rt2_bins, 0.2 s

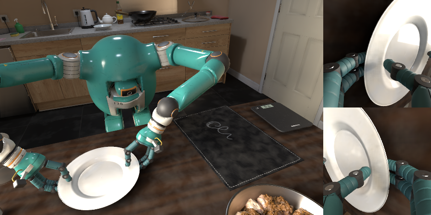R 580 -262 30, 6 61 -79, -3 -79 -62, 19, tips 0 -19 146, 12 18 147, -12 18 147. L 571 -31 30, 12 -61 -79, 10 -78 62, 20, tips 0 19 145, 12 -18 146, -12 -18 146. Camera 1117 -45 560, -84 20 -50, 26 97 -5

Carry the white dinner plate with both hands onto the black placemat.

0 128 132 128 128 128 128 233 128 130 128 128 126 128 128 126 128 128 125 128 128 128 128 231 128 126 128 128 131 128 128 131 128
